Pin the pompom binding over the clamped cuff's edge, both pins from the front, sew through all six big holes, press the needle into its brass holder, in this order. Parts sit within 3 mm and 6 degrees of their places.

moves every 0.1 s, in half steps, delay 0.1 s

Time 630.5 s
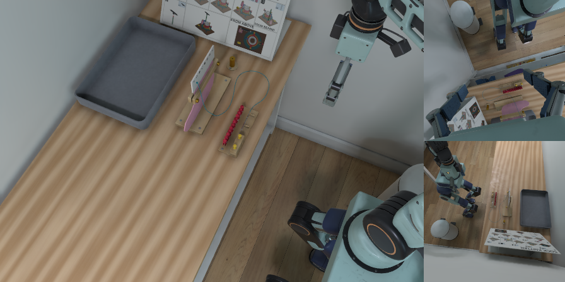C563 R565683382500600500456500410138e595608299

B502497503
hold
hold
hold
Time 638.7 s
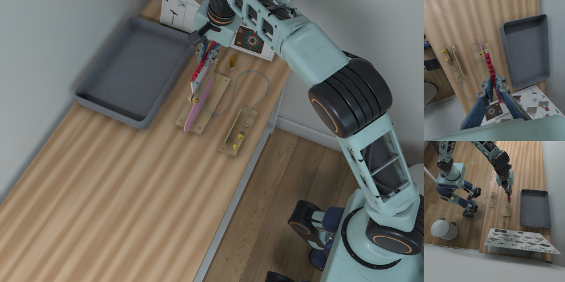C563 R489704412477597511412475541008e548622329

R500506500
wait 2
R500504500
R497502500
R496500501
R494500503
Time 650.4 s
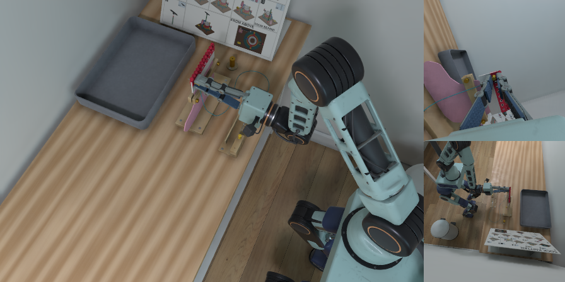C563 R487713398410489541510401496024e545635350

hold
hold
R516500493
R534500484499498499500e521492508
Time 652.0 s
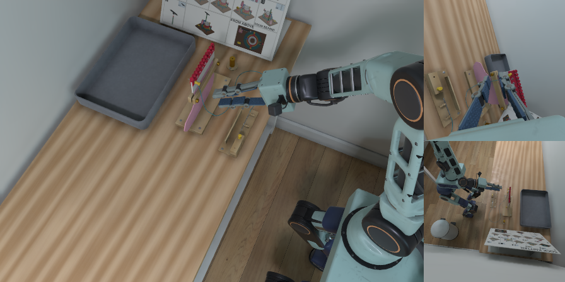C563 R502716388416552514452416525025e575611324

R513506488484492468500
R513510491485494467500
R513512488487496466500
R513514488490498466500
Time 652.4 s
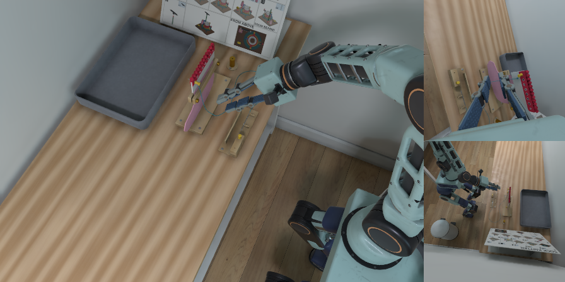C563 R505717386431572504432433531025e577610320

R513516488493500466500
R512520489494502464500
R513522491496504463500
R514522489497506462500
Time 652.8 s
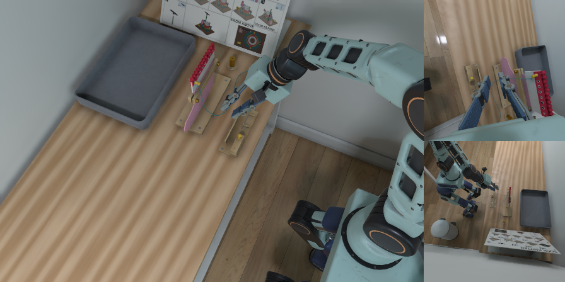C563 R508721383452588501418455534025e575610318

R513520488498506463500
R513522488498506463500
R513526491497506462500
R514530492498506463500
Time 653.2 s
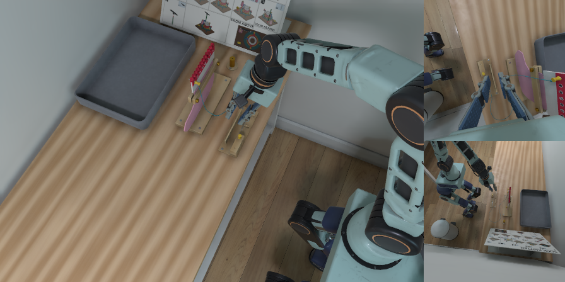C563 R511726381478598501410480538025e568612318

R513544491498504466500
R510558490497504470500
R506560495499504482500
R503550497500502492500
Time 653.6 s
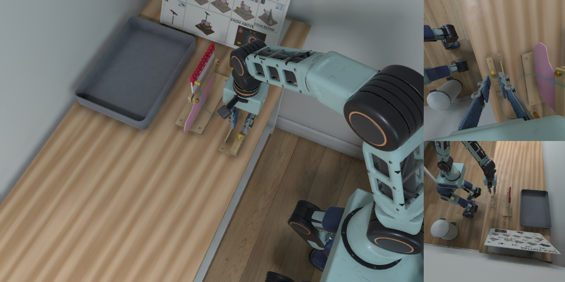C563 R513737379499600500409500541025e555617321

R501528499
hold
R501500499
hold
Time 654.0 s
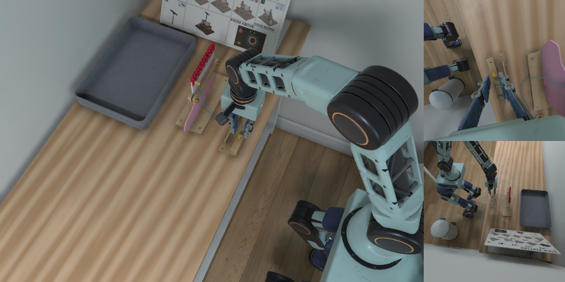C563 R513741379500600500409500542025e553618322

R500502500
R501514501
R501526501
R501530501
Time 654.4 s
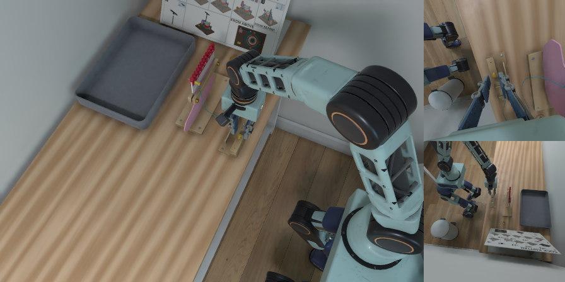C563 R513744379500600500409500542025e552619323

R501526501501500501500
R503516500
hold
R500500500
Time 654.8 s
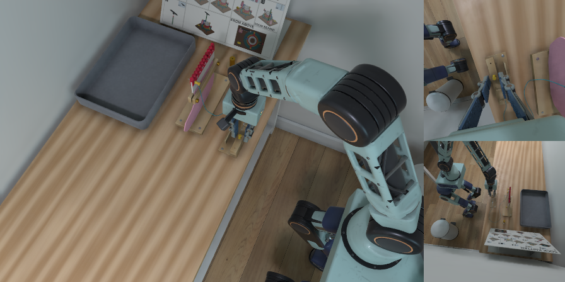C563 R514748379500600500409500542025e550620324

R500500500500500500475
hold
hold
hold
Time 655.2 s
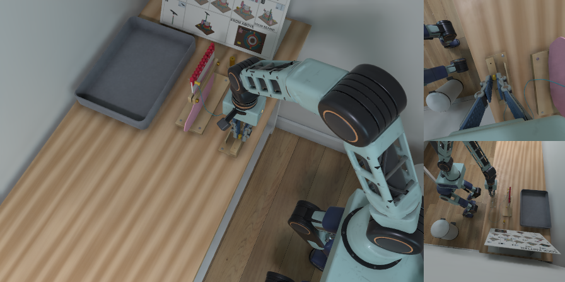C563 R513748379500600500409500542009e550620324

hold
hold
hold
hold
R500478500
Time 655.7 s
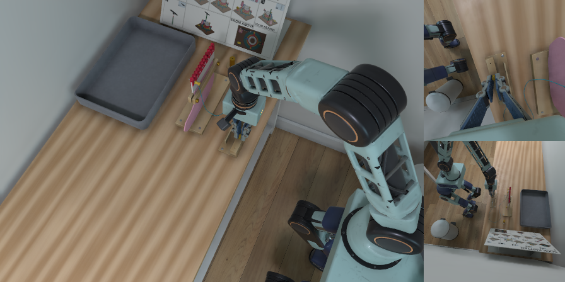C563 R513748379500600500409500542008e550620324

R500454503499498501500
R500442511501498513500
R496444523501496524500
R495452530502496531500
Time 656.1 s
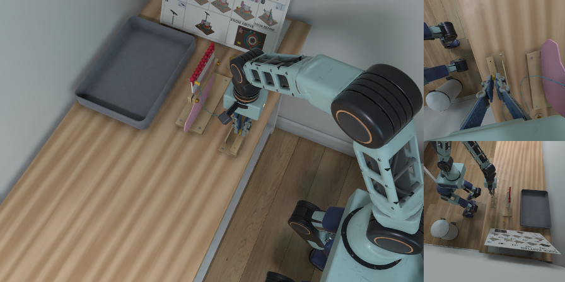C563 R513738381494600501409494541008e559615322

R493462534502496537500
R495468535500494538500
R493468537503494538500
R493470534503496538500
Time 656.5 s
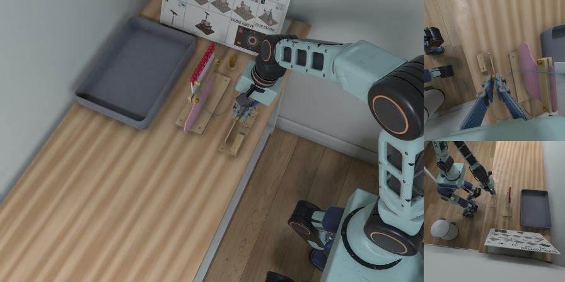C563 R512730388467594501412469537008e569613324

R496470534504496537500
R496472534504496537500
R493474534504496537500
R493478534507498534500
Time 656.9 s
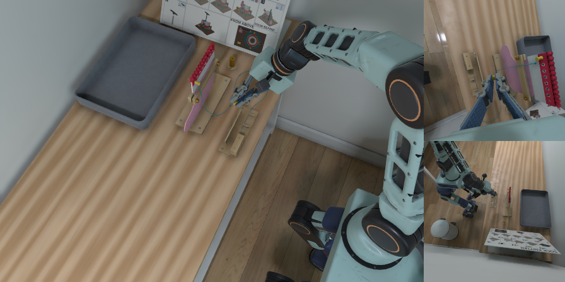C563 R511723396442582502423445533008e573613329

R493478534510502534500
R495480530513504534500
R496484531515504533500
R495486532517506533500
